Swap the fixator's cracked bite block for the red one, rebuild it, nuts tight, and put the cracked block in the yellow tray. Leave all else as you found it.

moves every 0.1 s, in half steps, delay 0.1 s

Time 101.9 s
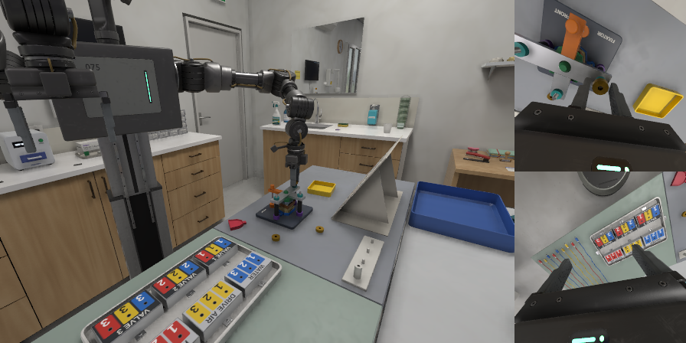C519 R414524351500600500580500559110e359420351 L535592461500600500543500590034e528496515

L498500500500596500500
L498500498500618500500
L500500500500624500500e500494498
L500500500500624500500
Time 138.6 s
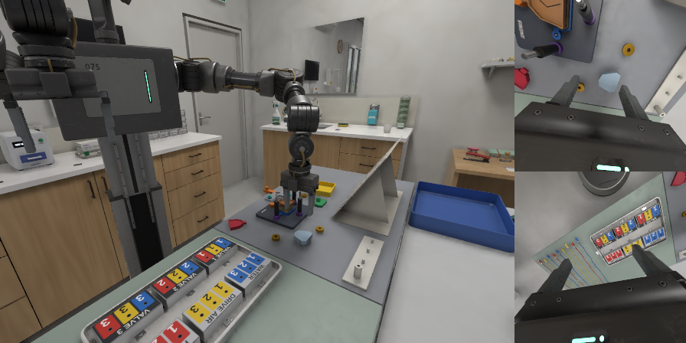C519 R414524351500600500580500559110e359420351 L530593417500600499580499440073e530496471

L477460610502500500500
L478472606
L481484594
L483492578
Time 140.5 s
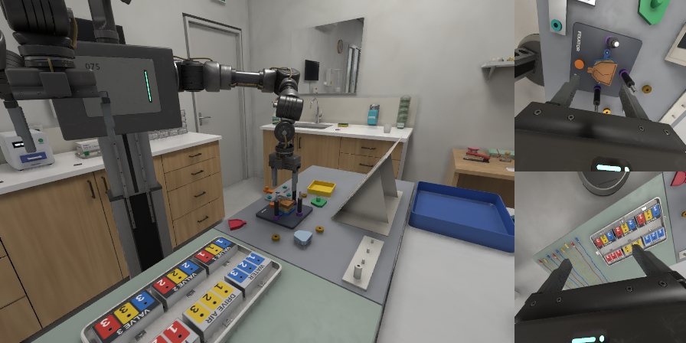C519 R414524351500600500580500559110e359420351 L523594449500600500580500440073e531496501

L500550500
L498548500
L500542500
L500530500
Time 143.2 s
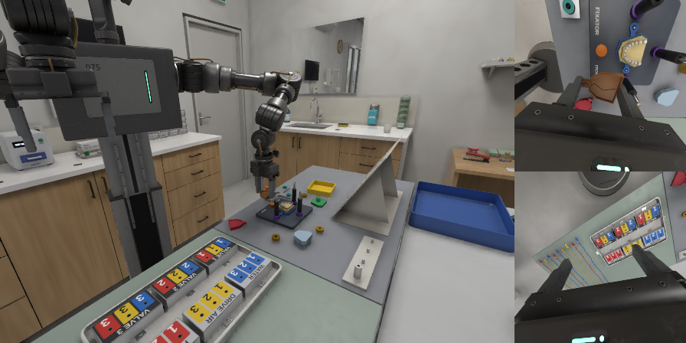C519 R414524351500600500581500559110e359420351 L500599445501600499563499422062e531501488

L459540409502524502500
L486544398500524500500
L504546411498524500500
L512546429498522500500
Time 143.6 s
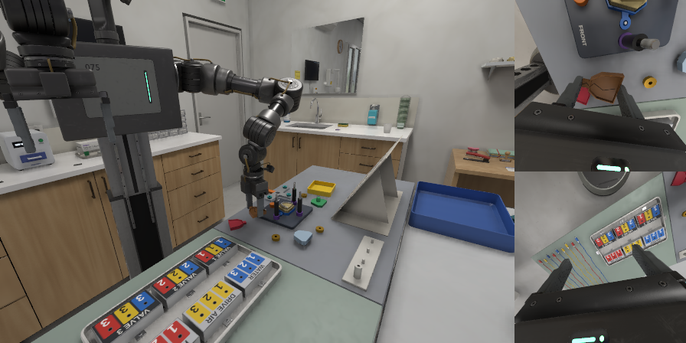C519 R414524351500600500581500559110e359420351 L495608425500600500548500412062e527509467

L513546452498518500500
L509540469498512500500e486518470
L505534487500506500500
L503524497
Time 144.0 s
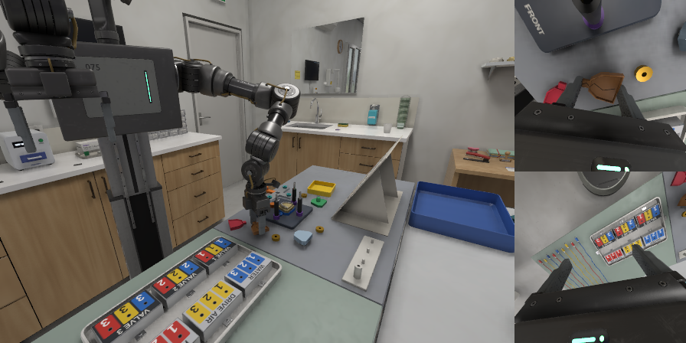C519 R414524351500600500580500559110e359420351 L497617418500600500540500408062e524513461

L500516500
L498508500498500500511
hold
hold
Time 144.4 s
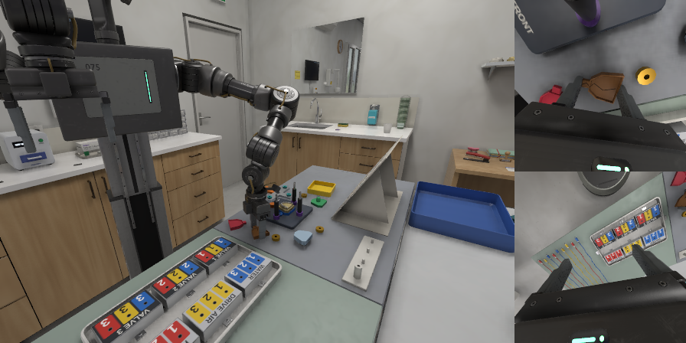C519 R414524351500600500580500559110e359420351 L497619418500600500540500408066e524514461

hold
L502498500
hold
hold
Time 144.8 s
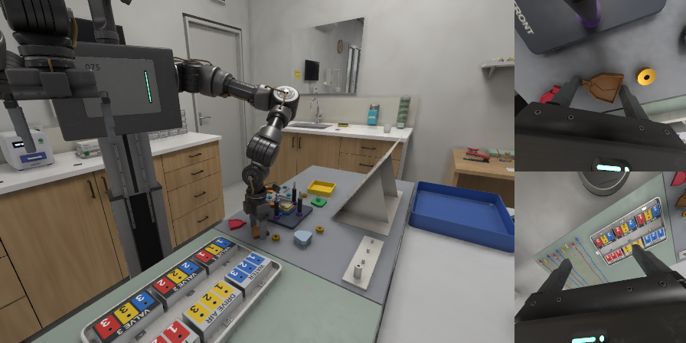C519 R414524351500600500581500559110e359420351 L497619418500600500540500408073e524514461

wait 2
L498494500
L498486500
L500480500
L500478502500504500506
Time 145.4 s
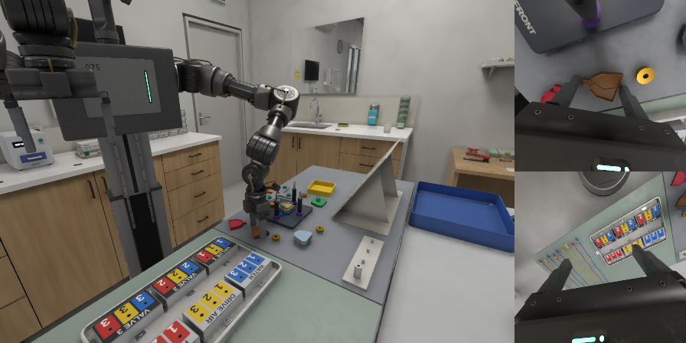C519 R414524351500600500581500559110e359420351 L497617418500600500539500408073e524513461

L495480505500520500500
L490482508500540500500
L480484514500564500500
L473484519500584500500
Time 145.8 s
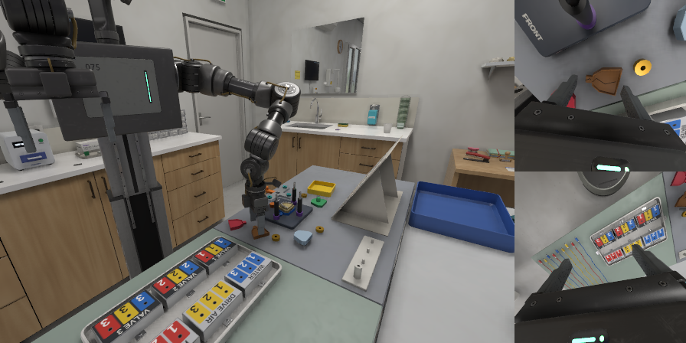C519 R414524351500600500581500559110e359420351 L496613419500600499521499402079e525510462

L464484525500592500500e502478490
L459486530502594500500e501482488
L456488531500594500500e498490489
L456490533500594500500
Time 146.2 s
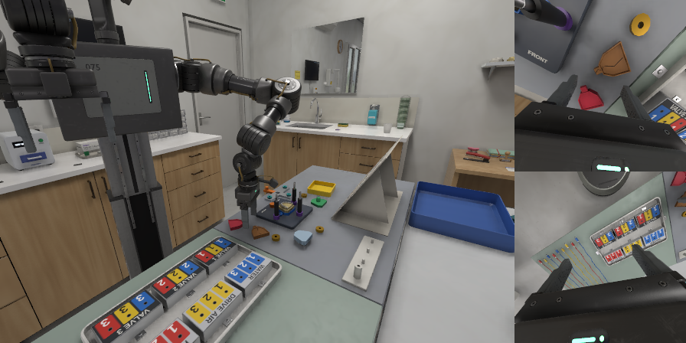C519 R414524351500600500581500559110e359420351 L488610424500600500456500410079e525507460

L461490528500594500500
L466490523500590500500
L476492517500574500500
L483494513502552500500
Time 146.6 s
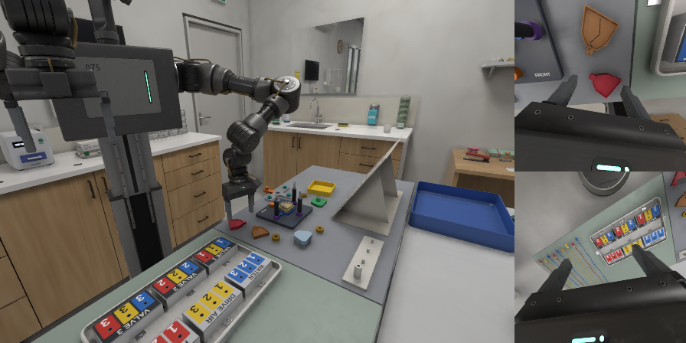C519 R414524351500600500580500559110e359420351 L480608430500600499410500456079e525506458

L490496506500530500500
L495496503500514500500
hold
hold
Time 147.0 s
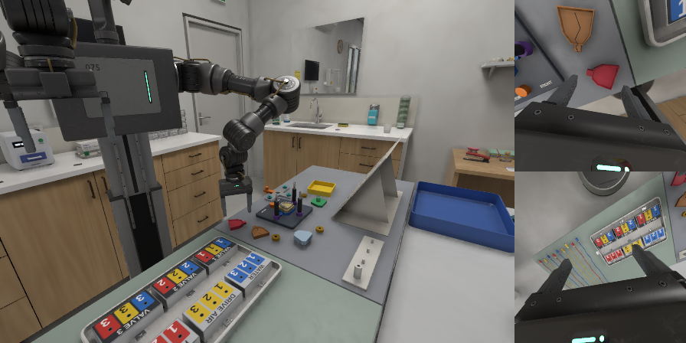C519 R414524351500600500581500559110e359420351 L479607431500600500403500475079e525506457

hold
L498512500500502500500
L498522500500504500500e495512495
L498532500e493518494
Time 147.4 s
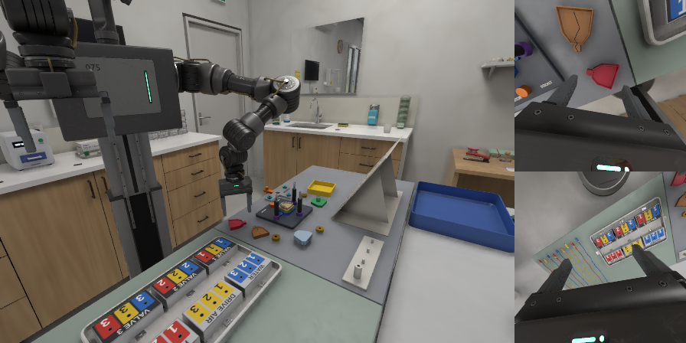C519 R414524351500600500581500559110e359420351 L479608431500600500403500476079e525507457

L500534498
L500534500
L500532500
L500526500
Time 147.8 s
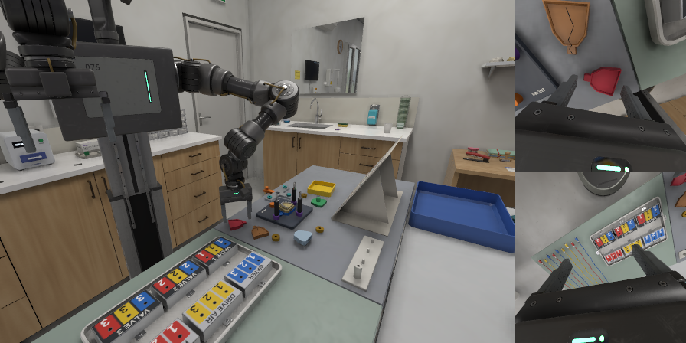C519 R414524351500600500581500559110e359420351 L478615431500600500403500477079e523512457

L500518500500500500495
L500510500
hold
L500500500500500500495
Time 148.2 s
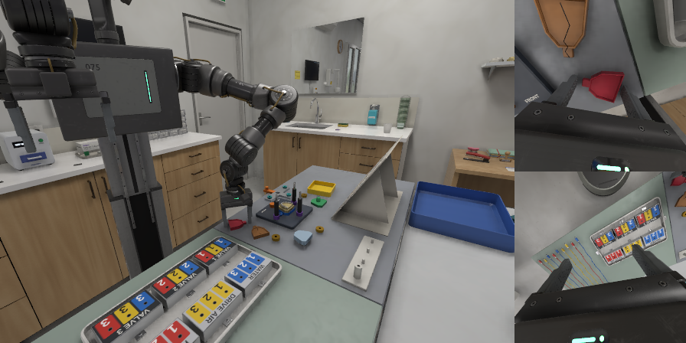C519 R414524351500600500581500559110e359420351 L478619431500600500403500477074e523514457

L500500500
L500500500500500500495
hold
L500500500500500500495
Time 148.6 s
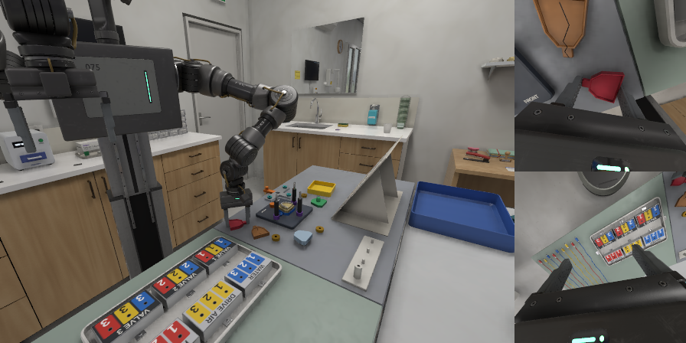C519 R414524351500600500581500559110e359420351 L478619431500600500403500477064e522514457

hold
hold
L500492500
L500486502500496500495
L505478507500480500500
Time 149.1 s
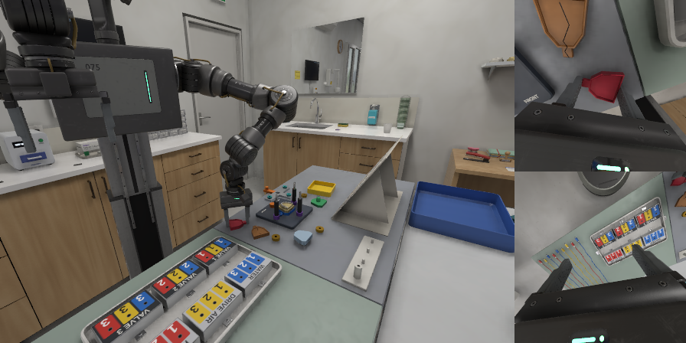C519 R414524351500600500581500559110e359420351 L479618431500600500403500477063e523513457

L511474517500458500500
L523468528500430500500
L533466536500408500500e524472557
L547464545500398500500e527464574
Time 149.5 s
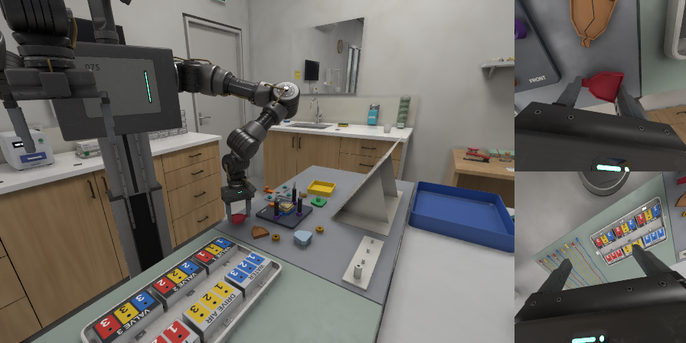C519 R414524351500600500581500559110e359420351 L482612435500600500418500442063e527509466

L558462550500398500500
L567460548500396500500
L568460542500396500500
L575460533500396500500
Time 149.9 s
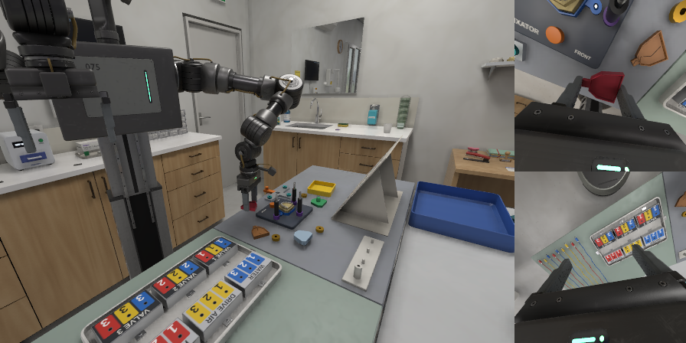C519 R414524351500600500581500559110e359420351 L494604445500600499480499402063e531502485

L576460525502398500500e503462568
L581460514502398500500e500464553
L580462508502400498500e499472541
L571466502500418498500e498480534
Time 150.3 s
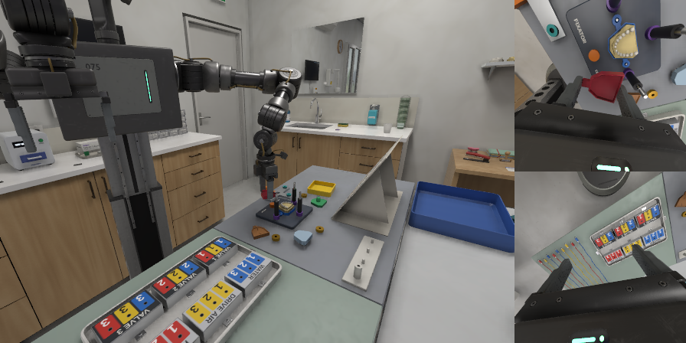C519 R414524351500600500581500559110e359420351 L511596449500600500551500414063e531494498

L558470499500442500500e499480522
L544474496500468500500
L530478496500486500500
L517484496500494498500
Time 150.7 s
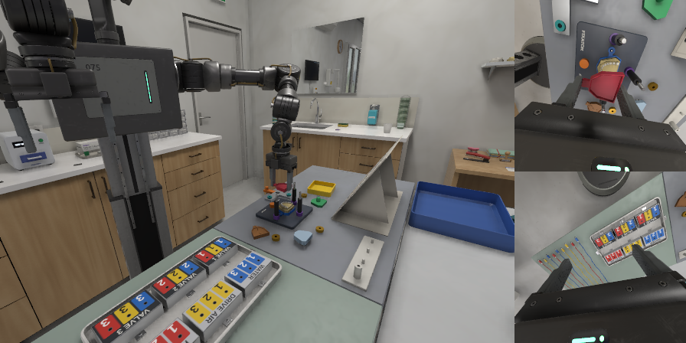C519 R414524351500600500581500559110e359420351 L522590449500600500579500439063e531491502

L509492498
L502496500
hold
hold
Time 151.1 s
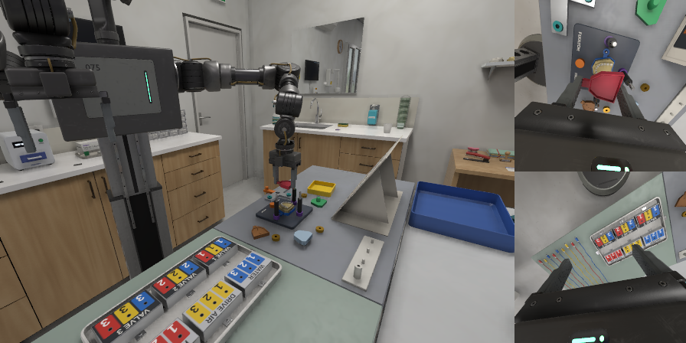C519 R414524351500600500581500559110e359420351 L524588449500600500580500440063e531491502

L500500500
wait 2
L498514498500502500500
L498532498
L498550500500502500500
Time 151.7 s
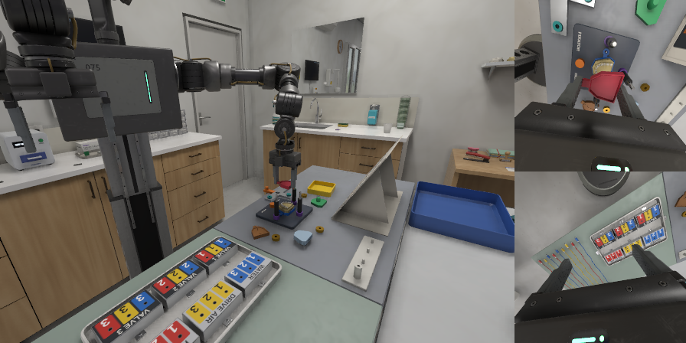C519 R414524351500600500581500559110e359420351 L523590449500600500580500439063e531492500

L500560498
L500564500
L500560500
L498544500
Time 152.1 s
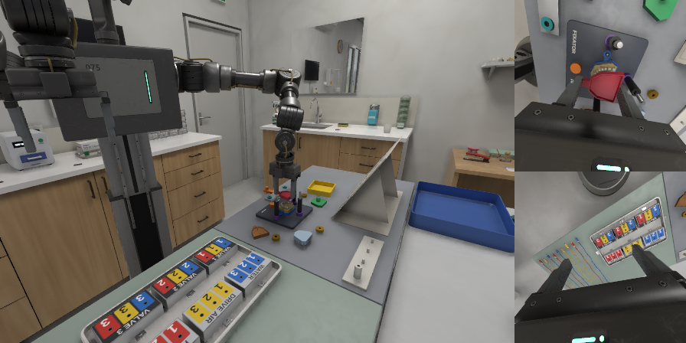C519 R414524351500600500580500559110e359420351 L524603448500600500579500439063e531499497

L498530500
L500516500
L500508500
hold
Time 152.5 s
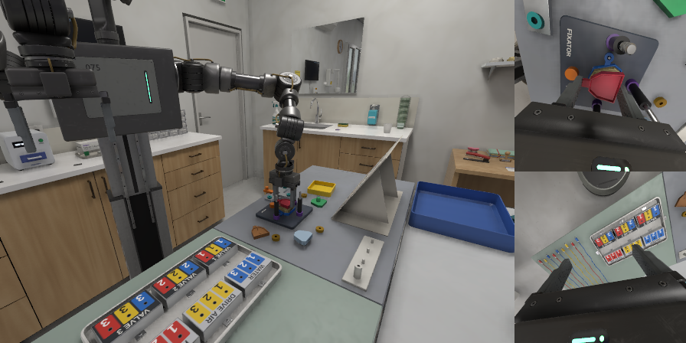C519 R414524351500600500581500559110e359420351 L523608448500600500579500439063e531501496

L500504500
hold
hold
L500504500500500500511
hold
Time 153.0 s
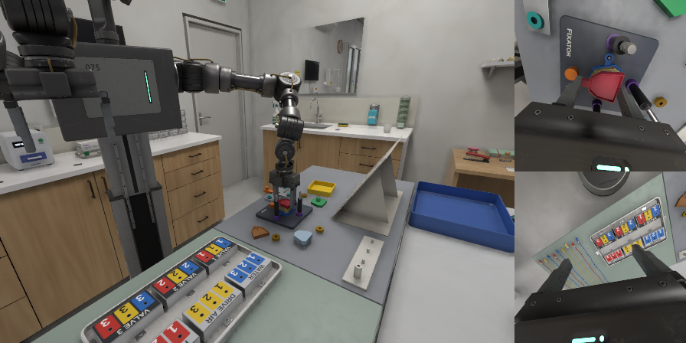C519 R414524351500600500580500559110e359420351 L523608448500600500579500439063e531501496

hold
hold
L500494500
L500484500
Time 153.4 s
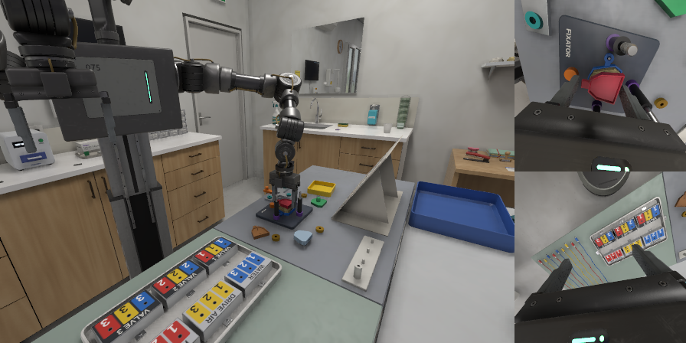C519 R414524351500600500581500559110e359420351 L523609448500600500579500439074e531501496

L500472500
L500462500e503472507
L500456500e502472509
L498454500e501476513
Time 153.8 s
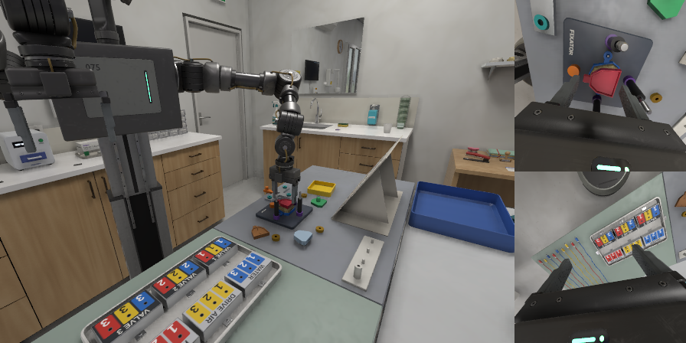C519 R414524351500600500581500559110e359420351 L524601448500600500579499439074e531497498

L493462496500500500497e501484506
L487472487
L477486472
L465498453
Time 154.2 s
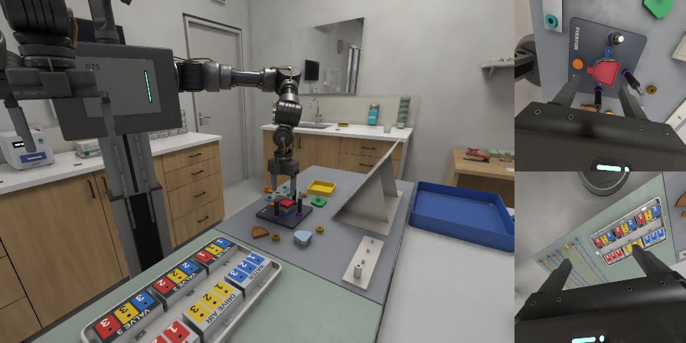C519 R414524351500600500581500559110e359420351 L521595446501600499579499439071e532494497

L458508433
L456514414
L469520399
L491524393e485516392
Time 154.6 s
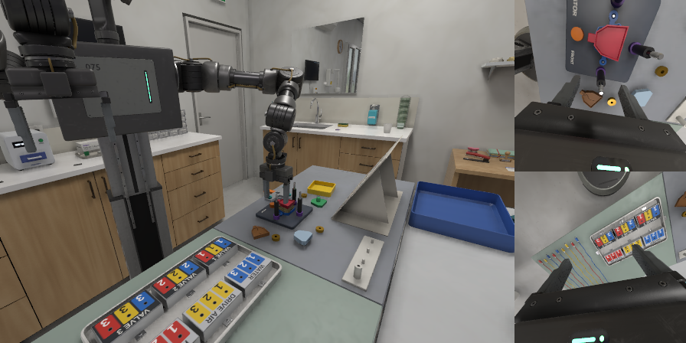C519 R414524351500600500581500559110e359420351 L513598429501600500579499439071e531498478

L523526399e481512401
L553526409500498500500
L570528427
L572528444
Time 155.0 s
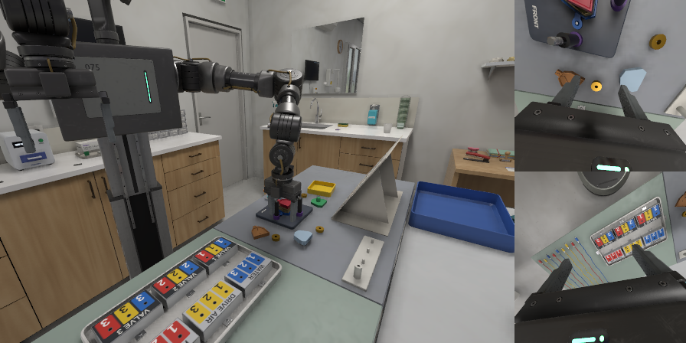C519 R414524351500600500580500559110e359420351 L522604410500600500580500440071e527501460

L559524464
L546520478
L529516488
L516510493
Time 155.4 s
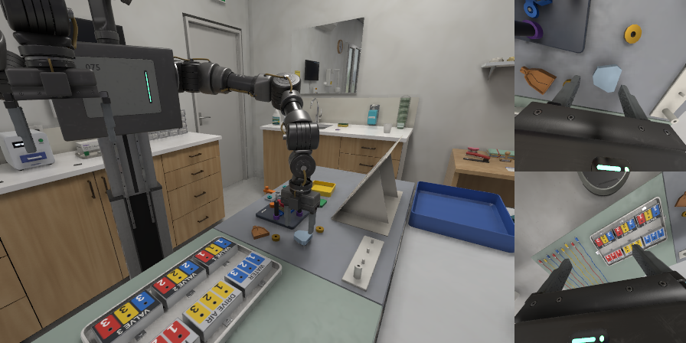C519 R414524351500600500580500559110e359420351 L532608404500600500580500440071e524504454

L507504497
hold
L502500500
hold
L500500500
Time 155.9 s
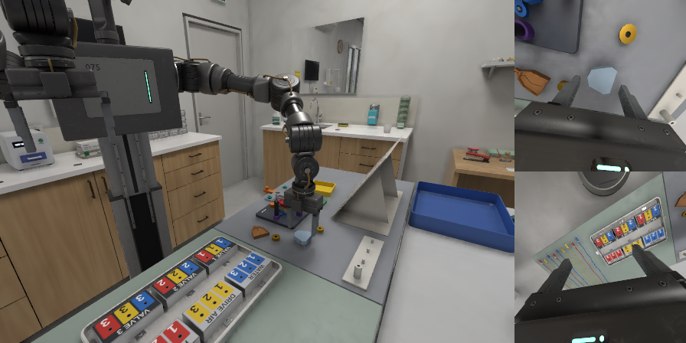C519 R414524351500600500581500559110e359420351 L533609404500600500580500440071e523505453

L500506500
L502514502
L502522502
L500526502
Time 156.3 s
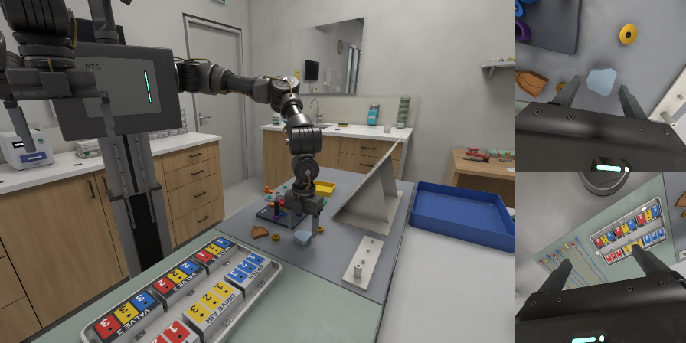C519 R414524351500600500581500559110e359420351 L533612404500600500580500440071e523507453

L500524500
L500520500
L500514500500500500495
L500506500
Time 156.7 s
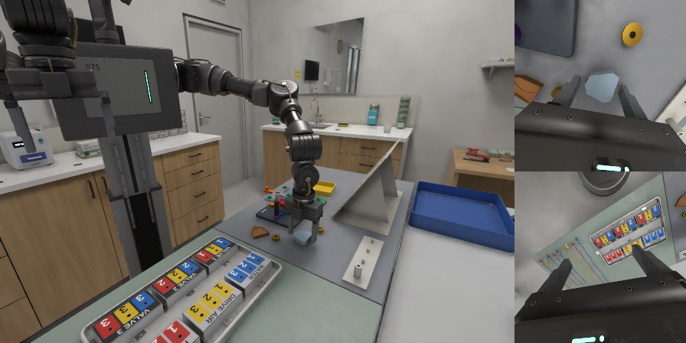C519 R414524351500600500581500559110e359420351 L533616404500600500580500440071e522510452

L500502500
L500500500500500500495
L500500500
L500500500500500500495
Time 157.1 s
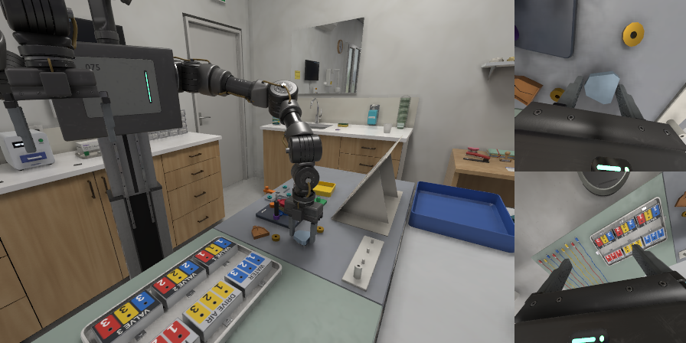C519 R414524351500600500581500559110e359420351 L533616404500600500580500440060e522510452

hold
L500500500500500500495
hold
L500498500500500500495
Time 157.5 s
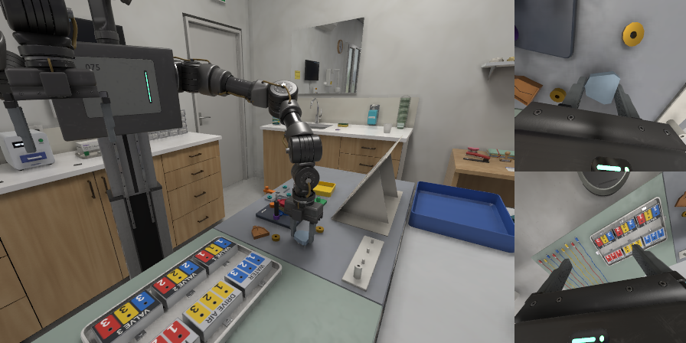C519 R414524351500600500581500559110e359420351 L533616404500600500580500440051e522510452

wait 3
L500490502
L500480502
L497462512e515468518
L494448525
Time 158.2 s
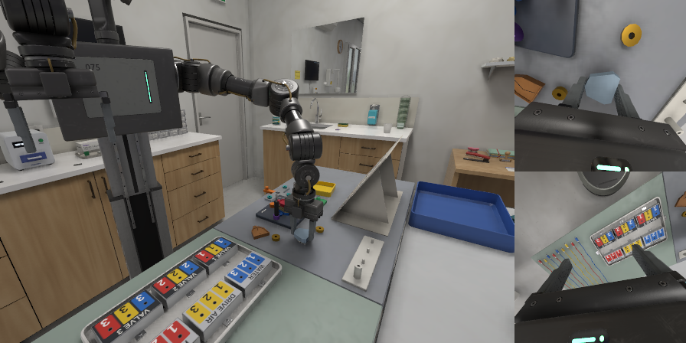C519 R414524351500600500581500559110e359420351 L533612405500600500580500440051e523507453

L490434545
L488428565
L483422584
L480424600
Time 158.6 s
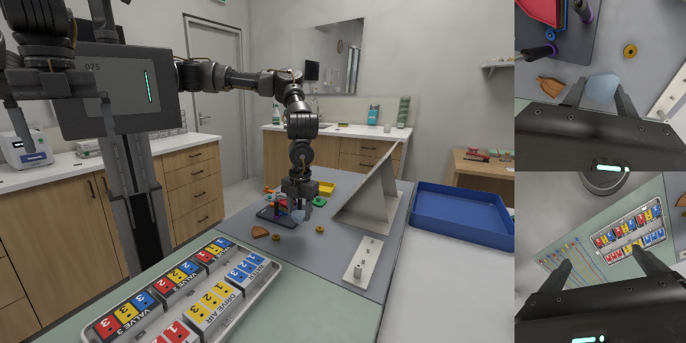C519 R414524351500600500580500559110e359420351 L530598417501600500580499440052e530497469

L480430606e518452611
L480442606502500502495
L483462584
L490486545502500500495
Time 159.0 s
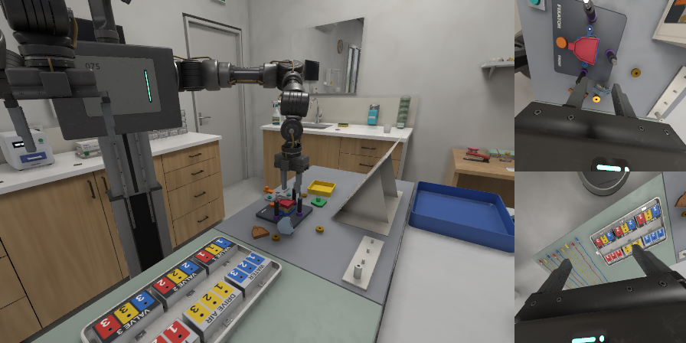C519 R414524351500600500581500559110e359420351 L527586438500600499580500440043e532489491

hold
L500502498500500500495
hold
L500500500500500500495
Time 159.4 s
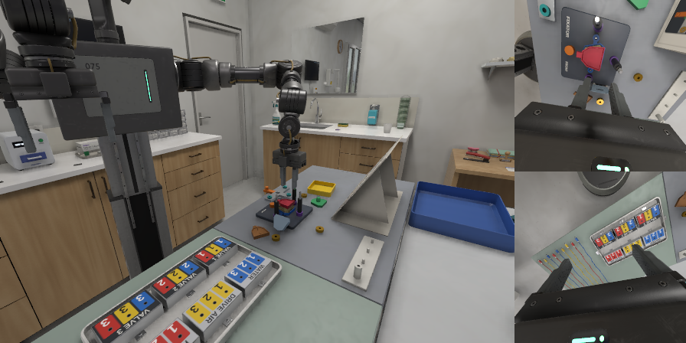C519 R414524351500600500581500559110e359420351 L526586439500600500580499440034e532489493

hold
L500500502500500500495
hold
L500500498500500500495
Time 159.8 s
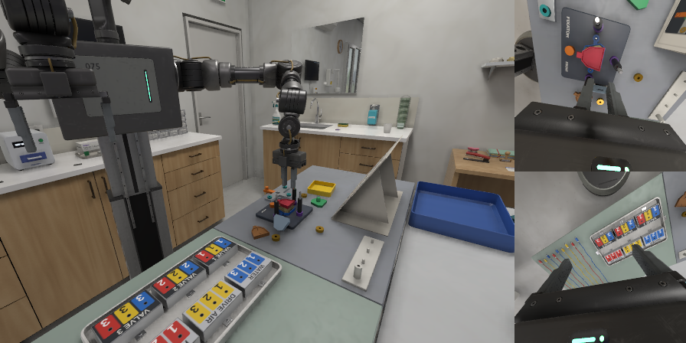C519 R414524351500600500580500559110e359420351 L526586439500600500580499440024e532489493

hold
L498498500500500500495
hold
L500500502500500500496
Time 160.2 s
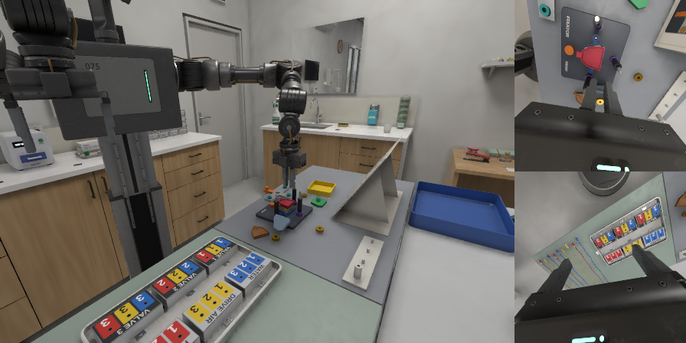C519 R414524351500600500580500559110e359420351 L526585439500600500580499440014e532489493

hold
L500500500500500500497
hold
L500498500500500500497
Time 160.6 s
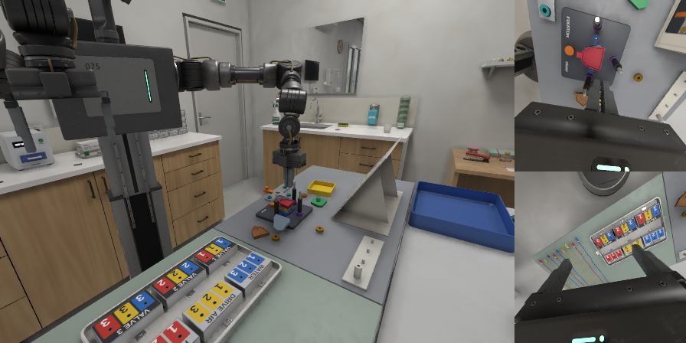C519 R414524351500600500581500559110e359420351 L526586439500600500580500440004e532489493

L495498493503500497540
L489498483508500492540
L481500467517500487540
L472504453524500485540e490488371
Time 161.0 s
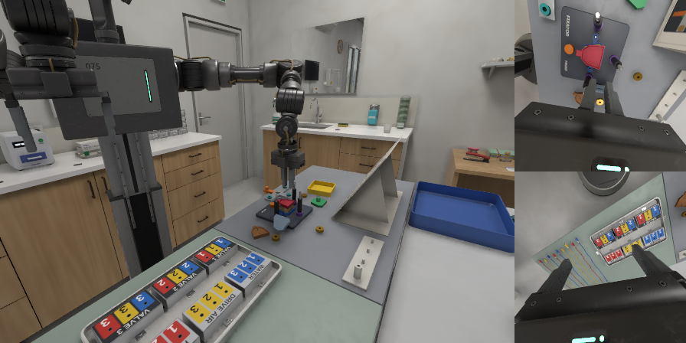C519 R414524351500600500581500559110e359420351 L525585437504600503580499440024e532489489

L466510441527500481540e477478339
L467516437527500481535e460482333
L470526444527500481500e448504341
L473534455527500479500e433518352
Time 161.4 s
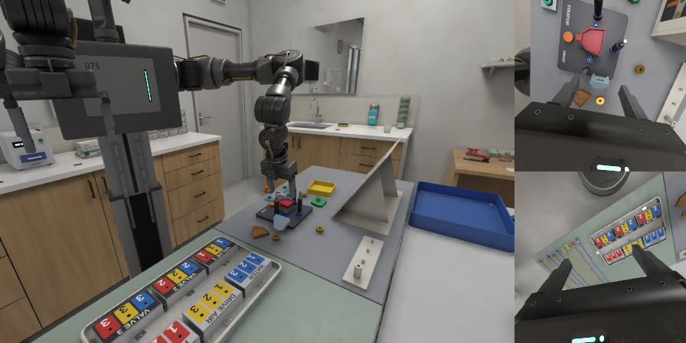C519 R414524351500600500581500559110e359420351 L518589424518595524580500440078e524487451

L481540467525500479500e427528369
L487542475525500481500
L493542484527500481500
L495544495527500481500e421558415
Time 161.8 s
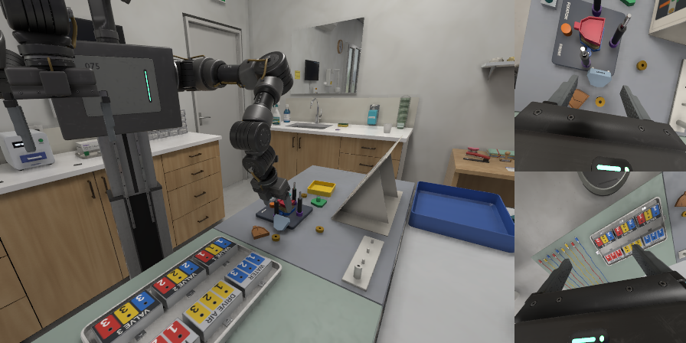C519 R414524351500600500580500559110e359420351 L515598418531586542580501440078e509495427

L500536498522502482500e425546430
L502524500518502485500
L501514504513500489500
L501508504508500494500
